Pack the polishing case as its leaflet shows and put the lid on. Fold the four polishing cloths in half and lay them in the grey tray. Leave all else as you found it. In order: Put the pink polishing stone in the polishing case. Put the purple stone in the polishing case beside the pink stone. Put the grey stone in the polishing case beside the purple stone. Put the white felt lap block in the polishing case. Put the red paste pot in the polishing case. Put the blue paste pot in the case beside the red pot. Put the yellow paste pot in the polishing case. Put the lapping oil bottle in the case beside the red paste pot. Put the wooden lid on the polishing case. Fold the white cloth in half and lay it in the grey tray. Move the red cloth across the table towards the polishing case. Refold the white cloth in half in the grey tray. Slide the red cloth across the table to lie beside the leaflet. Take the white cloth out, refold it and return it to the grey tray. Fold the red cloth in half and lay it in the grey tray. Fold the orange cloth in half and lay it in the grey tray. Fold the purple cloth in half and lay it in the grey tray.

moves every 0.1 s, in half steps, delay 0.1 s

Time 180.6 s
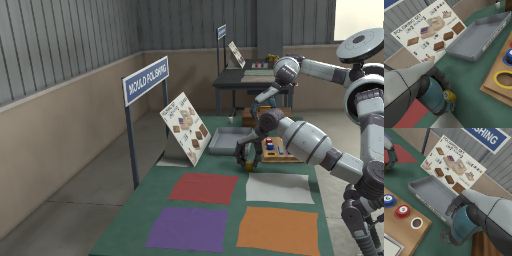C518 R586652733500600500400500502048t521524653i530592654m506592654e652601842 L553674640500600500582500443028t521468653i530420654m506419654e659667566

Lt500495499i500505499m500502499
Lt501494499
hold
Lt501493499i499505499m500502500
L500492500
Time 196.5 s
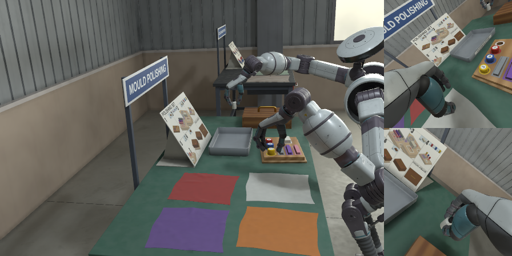C518 R554646798500600500400500508017t521540653i530580655m506575655e674606864 L574649621500600500582500443043t521474653i530411655m505411654e665674568

R537506409t501510498i500493498
R538504407
R537504406
R535506408500500500500e468488473
R534506409e467484470
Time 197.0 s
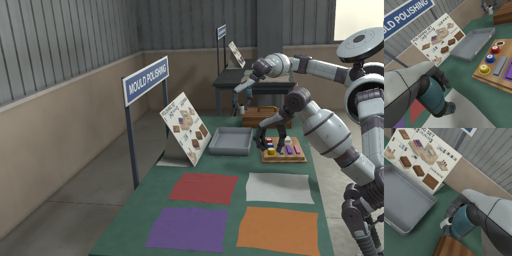C518 R563648775500600500400500508017t521540653i530579655m505575655e668605859 L574649621500600500582500443043t521474653i530411655m505411654e664674568

R537506409e464486465
R535500408e460486460
R537506409e460492460
R536506410e458488456
R535504408
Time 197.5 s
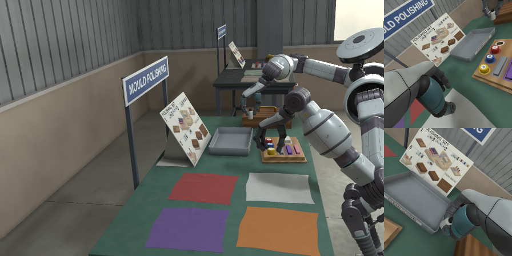C518 R573649753500600500400500509017t521540653i530579655m505575655e659602851 L574649621500600500582500443043t521474653i530411655m505411654e664674568

R535506408
R535504408
R535504408e454486436
R537508409e457484436
R535516415
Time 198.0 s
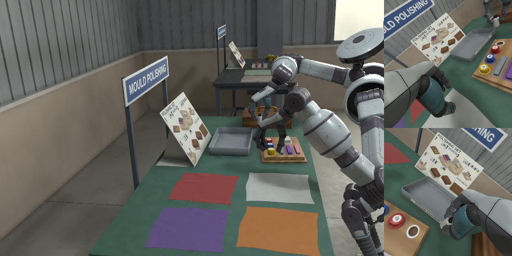C518 R581651729500600500400500509017t521540653i530579655m505575655e648599837 L574649621500600500582500443043t521474653i530411655m505411654e664674568

R530528426
R519540448
R512550469t501509497i499494498m501496498
R506550487t501508498i499495499e489520488
R502542497t501507499m500497499e495516497
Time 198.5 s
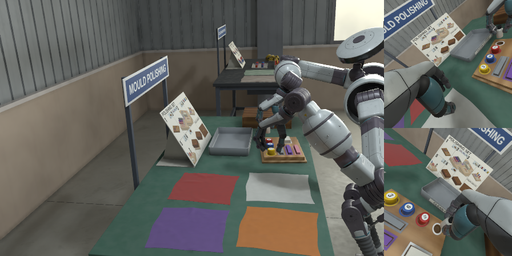C518 R588658713500600500400500508017t522540653i530579655m506575655e639601825 L574650621500600500582500443043t521474653i530411655m505411654e664674568

R501528498t501507498
R500518500
R500506500
hold
hold
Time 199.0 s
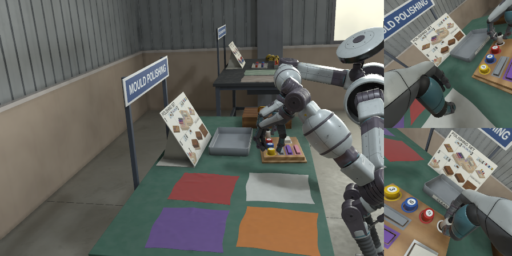C518 R588665713500600500400500508017t522540653i530579655m505575655e639604825 L574649621500600500582500443043t521474653i530411655m505411654e664674568

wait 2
R498500499
R498502499
R498504499
R500506500
R500506500
R500506500
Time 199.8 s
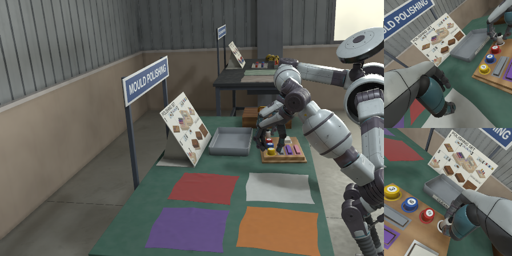C518 R588666713500600500400500508017t522540653i530579655m505574655e638604824 L574649621500600500582500443043t521474653i530411655m505411654e664674568

R500504500
R500504500t499507499
R500504500
R500506500
R500506500
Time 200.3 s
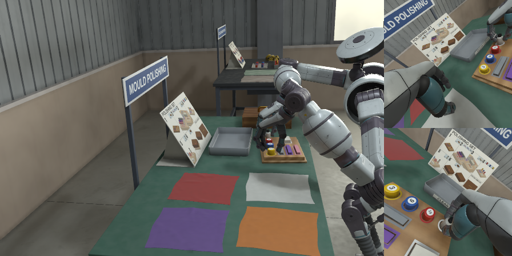C518 R588667713500600500400500508017t521539654i530579655m505575655e638605824 L574649621500600500582500443043t521474653i530411655m505411654e664674568

R500506500
R500504500
R500504500
R500504500
R500506500
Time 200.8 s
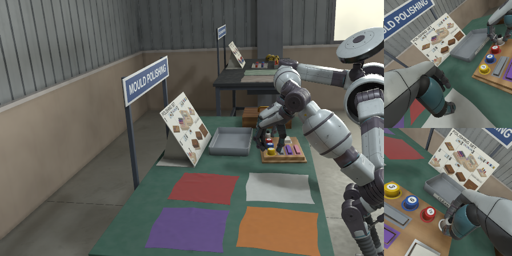C518 R588668713500600500400500508017t521539654i530579655m505575655e638606824 L574649621500600500582500443043t521474653i530411655m505411654e664674568

R500506500
R500506500
R500504500
R500504500
R500504500
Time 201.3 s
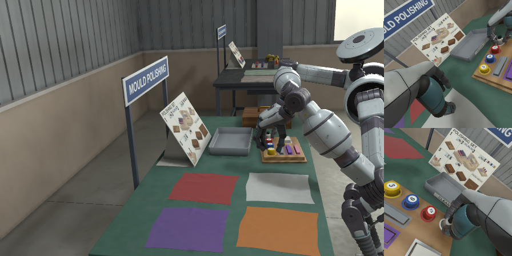C518 R588670713500600500400500508017t521539654i530579655m505575655e638607824 L574649621500600500582500443043t521474653i530411655m505411654e664674568

R502506501
R502506501
R500500500t501509497m501497498
Ri500494498
hold
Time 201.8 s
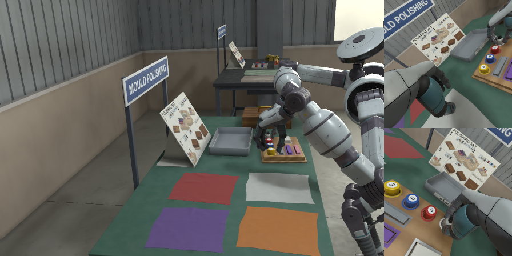C518 R588670713500600500400500508017t521540654i530579655m505575654e638607825 L574649621500600500582500443043t521474653i530411655m505411654e664674568

hold
hold
hold
Rt501508498i499495499m500497499
Rt500503500i500498500m500499500
Rt500499500i501500500m500501500
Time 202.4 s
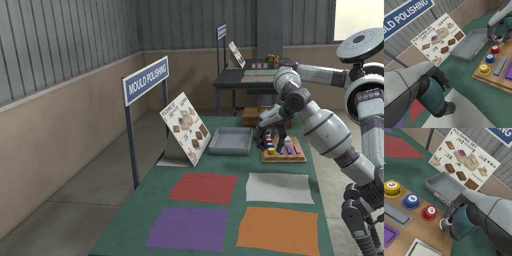C518 R588670713500600500400500508017t521540653i530579655m506575654e638607824 L574649621500600500582500443043t521474653i530411655m505411654e664674568

Ri500501500
Rm500501500
Rt500499500i500501500m500501500
Rt500498500i500502500m500503500
Rt500493500i500507500m500508500
Rt500491500i500508500m500510500
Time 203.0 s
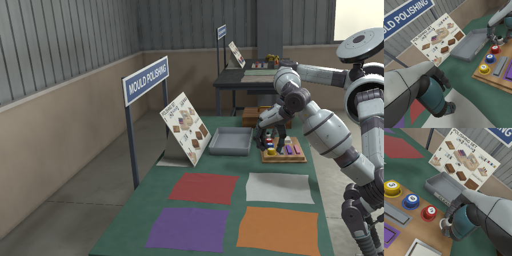C518 R588670713500600500400500508023t521536653i530582655m506578654e638607824 L574649621500600500582500443043t521474653i530411655m505411654e664674568

Rt500493500
Rt500497500i500501500
hold
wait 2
R500490500
R500480500
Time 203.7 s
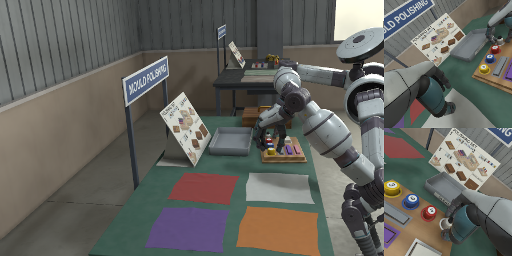C518 R588670713500600500400500508038t521529653i530588655m506587654e638607824 L574649621500600500582500443043t521474653i530411655m505411654e664674568

R500464500
R500452500
R500434503e508460503 Le500500500
R502426511500496500500e514456512
R505426535502486501500e533464543
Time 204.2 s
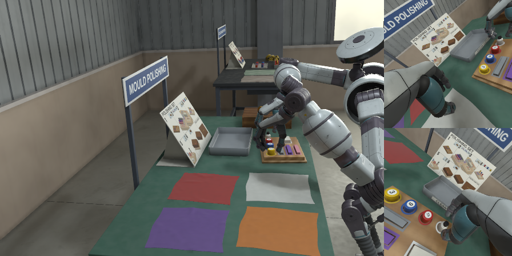C518 R588660713500600500400500508038t521529653i530588655m506587654e639603825 L574649621500600500582500443043t521474653i530411655m505411654e664674568

R511438561500474500500e554480577
R512456584500466500500
R513470592498462499500
R515484594500460497500
R513486592500460497500
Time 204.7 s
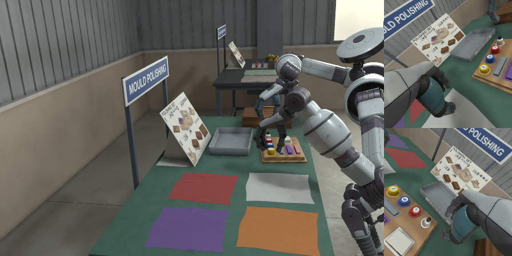C518 R590646728499600501401499486038t521529653i530588655m506587654e652599842 L574649621500600500582500443043t521474653i530411655m505411654e664674568

R513486592498460499500e585526584
R513486592498462499500
R515484591498462499500
R516488589498460499500
R514490588500460497500
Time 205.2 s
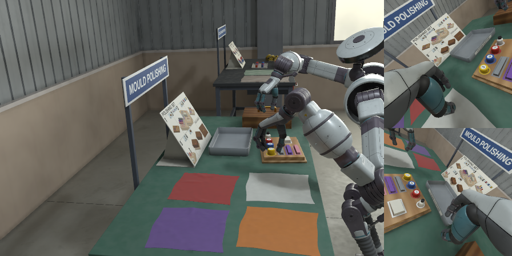C518 R594642750499600500411499454038t521529653i530588655m506587654e673606863 L574649621500600500582500443043t521474653i530411655m505411654e664675568

R514494588500460497500e567530544
R514496585500462497500e561528538
R515498584500462497500e553526529
R514498581500460497500
R514502581500460497500
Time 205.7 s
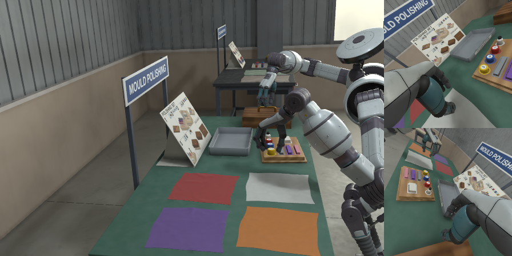C518 R598640772499600500432499427038t521529653i530588655m506587654e689614874 L574649621500600500582500443043t521474653i530411655m505411654e664675568

R513502582500460497500
R513502582501462498500
R514502581501462498500e525514510
R513502575501464498500
R512510567501468496500
